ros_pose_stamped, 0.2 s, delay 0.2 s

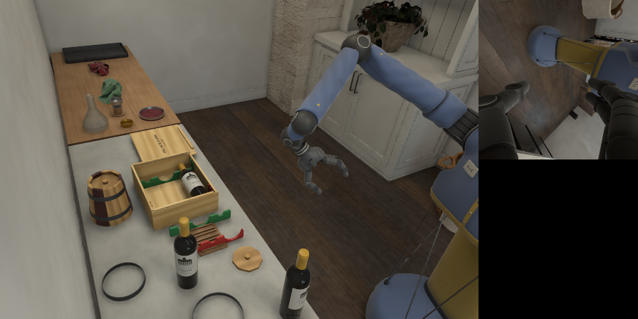R 655 -183 209, -67 24 -70, -73 -3 68, 108, tips 0 -66 176, 15 65 178, -15 64 178. Base. Camera 1268 833 1101, -18 -79 -59, -98 18 5
pose: {position: {x: 0.6554, y: -0.1827, z: 0.2094}, orientation: {x: 0.631, y: -0.673, z: -0.344, w: 0.173}}
gripper: {position: 0.1077}
thumb: {thumb_x: 0.0000, thumb_y: -0.0660, thumb_z: 0.1764}
index: {index_x: 0.0152, index_y: 0.0646, index_z: 0.1783}
middle: {middle_x: -0.0152, middle_y: 0.0639, middle_z: 0.1783}
base: {forward: 0.0000, left: 0.0000, turn_left: 0.000}

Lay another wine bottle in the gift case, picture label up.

pose: {position: {x: 0.6561, y: -0.1828, z: 0.2094}, orientation: {x: 0.631, y: -0.673, z: -0.344, w: 0.174}}
gripper: {position: 0.1079}
thumb: {thumb_x: 0.0000, thumb_y: -0.0654, thumb_z: 0.1768}
index: {index_x: 0.0152, index_y: 0.0650, index_z: 0.1783}
middle: {middle_x: -0.0152, middle_y: 0.0636, middle_z: 0.1783}
base: {forward: -0.0634, left: 0.0634, turn_left: -0.037}
